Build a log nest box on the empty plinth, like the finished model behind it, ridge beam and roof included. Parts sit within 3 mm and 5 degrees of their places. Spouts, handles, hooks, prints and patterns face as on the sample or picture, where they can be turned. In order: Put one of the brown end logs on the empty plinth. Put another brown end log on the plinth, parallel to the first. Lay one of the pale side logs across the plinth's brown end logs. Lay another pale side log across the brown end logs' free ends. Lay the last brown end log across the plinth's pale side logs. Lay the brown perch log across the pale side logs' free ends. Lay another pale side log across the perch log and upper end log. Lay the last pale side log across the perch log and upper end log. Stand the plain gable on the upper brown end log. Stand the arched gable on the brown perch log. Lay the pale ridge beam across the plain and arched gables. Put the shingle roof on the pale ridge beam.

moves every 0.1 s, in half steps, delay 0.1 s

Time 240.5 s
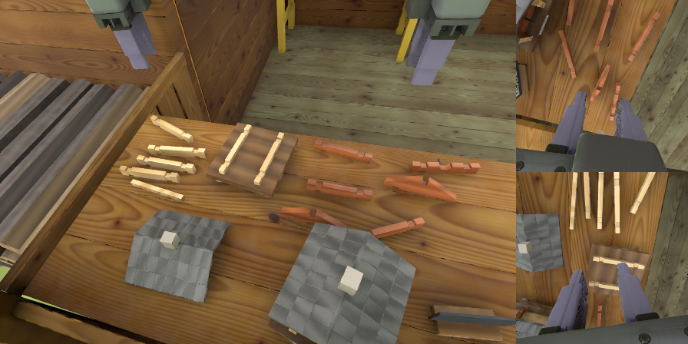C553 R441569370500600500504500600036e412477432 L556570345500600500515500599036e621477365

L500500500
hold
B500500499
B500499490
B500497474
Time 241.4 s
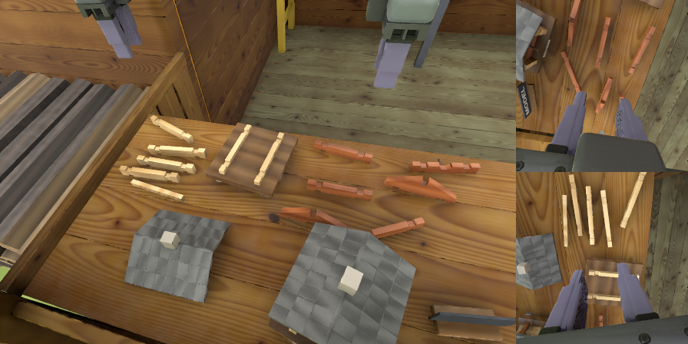C553 R428569384500600500515500599036e406477450 L539570345500600500527500596036e605477357

hold
hold
hold
hold
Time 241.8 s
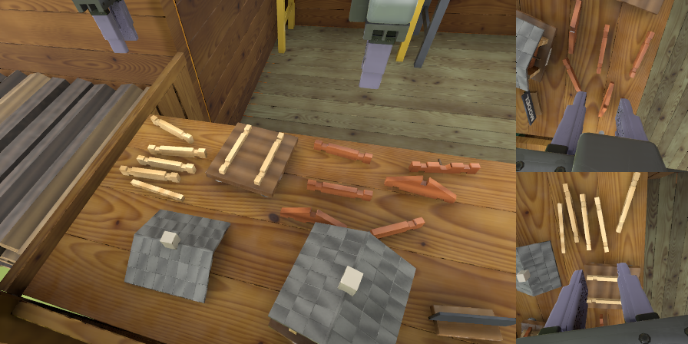C553 R428569385500600500516500599036e407477450 L538570345500600500528500596036e605477357

hold
hold
R500504500 L500504500
R500512500e500512500 L500512500e500512500
R500522500e500522500 L500522500e500522500
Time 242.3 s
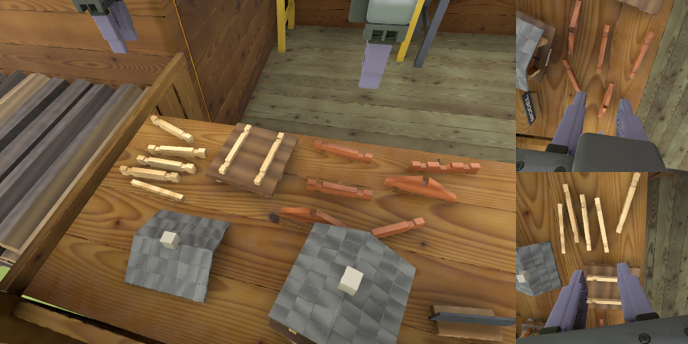C553 R427570385500600500516500599036e407478450 L538570345500600500528500596036e605478357

R501528502e500530500 L501528502e500530500
R500534500e500534500 L500534500e500534500
R500542500e500540500 L500542500e500540500
R500550500e502546499 L500550500e498546501
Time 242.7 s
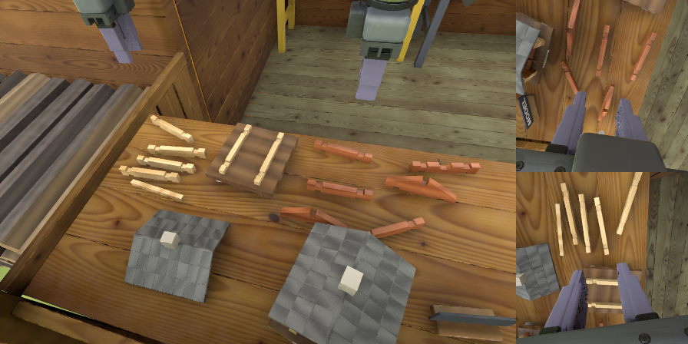C553 R427578385500600500516500599036e407485450 L538578345500600500528500596036e605486357

R500546500e502544499 L500546500e498544501
R500540500e500538500 L500540500e500538500
R500538500e500538500 L499536498e500538500
R500536500e498536501 L500536500e500536500
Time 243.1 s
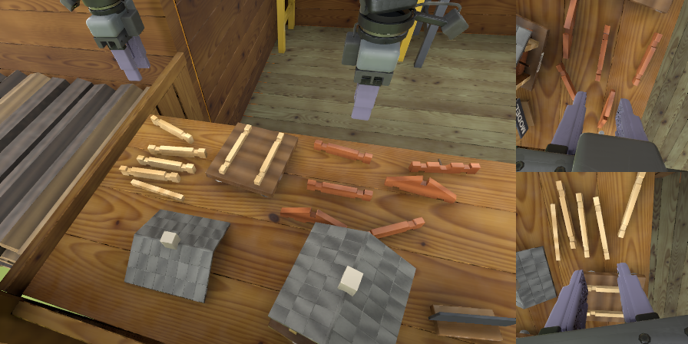C553 R427588385500600500516500599036e407495450 L538588345500600500528500596036e605495357

R500536500e498538501 L500538500e500538500
R500540500e500540500 L500540500e500540500
R500540500e500540500 L501538502e500540500
R500540500e500540500 L500540500e500540500
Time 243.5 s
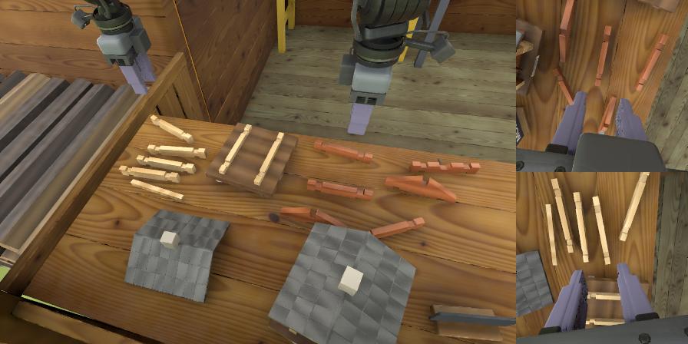C553 R428596385500600500516500599036e407504450 L538596345500600500528500596036e605504357

R500538500e500540500 L500540500e500540500
R500536500e498538501 L500538500e500538500
R500540500e500540500 L500538500e500540500
R500540500e500540500 L500538500e500540500
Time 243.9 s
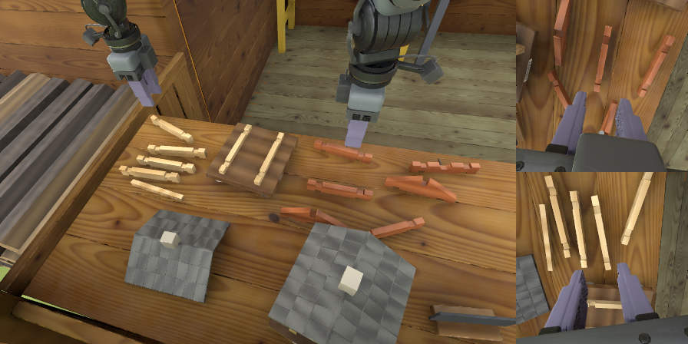C553 R428605385500600500516500599036e407513450 L538605345500600500528500596036e605513357

R500540500e500540500 L500542500e500540500
R500540500e500540500 L500540500e500540500
R500540500e500540500 L500540500e500540500
R500542500e500540500 L500542500e500540500
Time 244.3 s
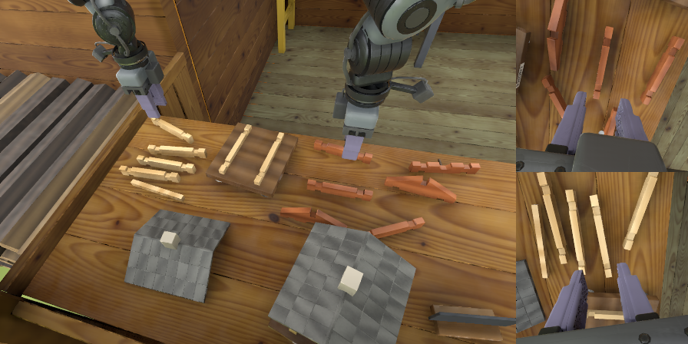C553 R428614385500600500516500599036e407522450 L538614345500600500528500596036e605522357

R500538500e500540500 L500538500e500540500
R500536500e500538500 L500536500e500538500
R500538500e500538500 L500538500e500538500
R500540500e500538500 L500538500e500538500
